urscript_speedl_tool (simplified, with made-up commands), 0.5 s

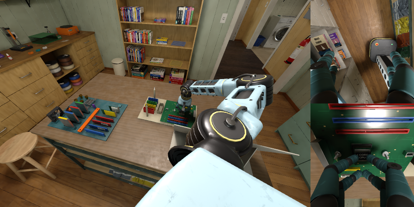R 196 606 579, 6 97 22, -96 0 27, 15, tips 19 -15 131, 19 16 131, -19 7 128, -19 -8 128. L -409 428 -232, 0 100 0, 58 0 82, 112, tips 19 66 131, 19 -66 131, -19 -66 131, -19 66 131. Base. Head -55 44. Camera 660, 0 70 72, 100 0 0

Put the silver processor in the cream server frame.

right: speedl(in_tool([0.005, -0.004, 0.013, 0.00, -0.09, 0.00]), a=5)
right: rq_move(255)
right: set_thumb([0.000, 0.000, 0.000])
right: set_index([0.000, 0.000, 0.000])
right: set_middle([0.000, 0.000, 0.000])
right: set_ring([0.000, 0.000, 0.000])
left: speedl(in_tool([0.000, 0.000, 0.000, 0.00, 0.00, 0.00]), a=5)
left: rq_move(0)
left: set_thumb([0.000, 0.000, 0.000])
left: set_index([0.000, 0.000, 0.000])
left: set_middle([0.000, 0.000, 0.000])
left: set_ring([0.000, 0.000, 0.000])
set_base([0.000, 0.000, 0.000])
set_head([0.00, 0.00])
